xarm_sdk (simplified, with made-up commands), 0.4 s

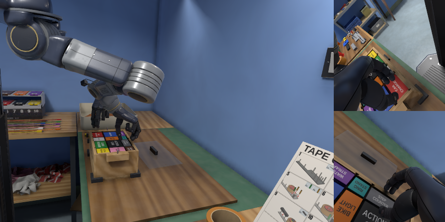R 375 -25 139, 0 0 -100, 100 2 0, 33, tips 16 21 125, 24 69 126, 7 69 126, -10 42 56, -22 42 51. L 267 111 162, -4 1 -100, 30 96 0, 24, tips 15 -27 124, 23 -66 126, 6 -66 125, -10 -40 66, -21 -39 60. Base. Camera 172 -905 462, 38 90 -22, 92 -38 8
right.set_servo_cartesian([374.6, -25.5, 139.1, 180.0, 0.0, 91.0])
right.set_gripper_position(294)
right.move_thumb(15.5, 21.1, 124.5)
right.move_index(24.3, 69.3, 125.5)
right.move_middle(6.8, 69.3, 125.6)
right.move_ring(-10.1, 42.2, 56.3)
right.move_little(-21.8, 41.8, 51.2)
left.set_servo_cartesian([266.7, 110.8, 161.9, -179.8, -2.3, 162.8])
left.set_gripper_position(213)
left.move_thumb(15.1, -27.3, 124.3)
left.move_index(23.4, -66.2, 125.7)
left.move_middle(6.5, -66.5, 125.3)
left.move_ring(-9.8, -40.3, 65.8)
left.move_little(-21.0, -38.7, 59.6)
base.move(0.0, 0.0, 0.0)

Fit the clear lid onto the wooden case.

right.set_servo_cartesian([426.4, 4.7, 148.2, 180.1, 0.1, 91.7])
right.set_gripper_position(344)
right.move_thumb(15.6, 19.9, 124.5)
right.move_index(24.2, 73.3, 125.5)
right.move_middle(6.8, 73.9, 125.6)
right.move_ring(-10.1, 40.8, 62.4)
right.move_little(-21.5, 39.3, 56.7)
left.set_servo_cartesian([261.3, 210.6, 154.5, -179.9, -6.7, 136.6])
left.set_gripper_position(147)
left.move_thumb(15.1, -31.1, 123.3)
left.move_index(23.4, -63.3, 125.2)
left.move_middle(6.5, -64.4, 125.0)
left.move_ring(-9.8, -40.5, 64.9)
left.move_little(-20.9, -39.2, 58.7)
